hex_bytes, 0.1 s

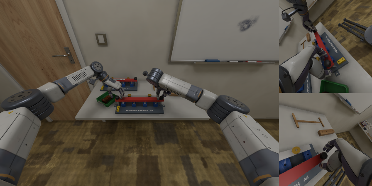R 156 432 513, 0 100 0, 81 -1 59, 47, tips 14 14 124, 24 75 126, 7 76 125, -10 41 62, -21 39 59. L -158 433 513, 1 100 0, -100 1 6, 46, tips 15 -14 124, 24 -76 126, 7 -74 125, -10 -41 63, -22 -39 59. Base. Head 0 38. Camera 528, 0 62 79, 100 0 0

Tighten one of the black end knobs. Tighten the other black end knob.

7FC8078058067F863D8778218488048008008008008008008008008008008008008058048037FE7FF63D8D27F37DB7FF800800800800800800800800800800800800800800800800800
